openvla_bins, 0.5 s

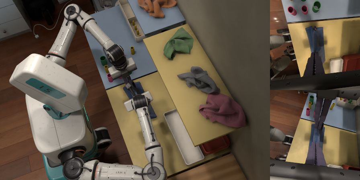R 8 47 1490, -5 -3 100, 90 -44 3, 3. L -26 -24 1530, 24 56 80, 90 -43 3, 3. Base. Camera 1515, -9 -47 -88

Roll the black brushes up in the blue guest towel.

128 128 128 127 127 129 0 127 128 127 128 128 128 0 128 128 128
